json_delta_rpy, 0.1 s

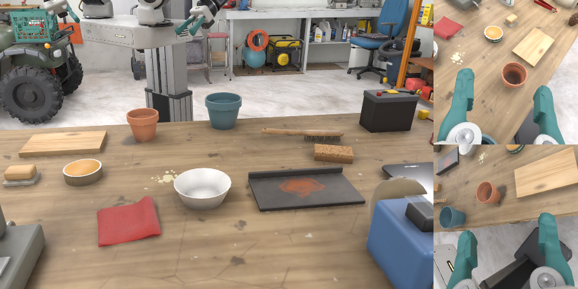R 328 17 352, 20 69 -70, 74 -57 -35, 72. L 157 417 343, 81 -16 -56, -26 -96 -10, 70. Camera 999 1201 498, -71 -56 -43, -62 79 0

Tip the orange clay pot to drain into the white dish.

{"left": {"position": {"x": 13.2, "y": -0.7, "z": -8.6}, "rotation": {"roll": 0.4, "pitch": 2.9, "yaw": -0.4}, "grip": 0.49}}
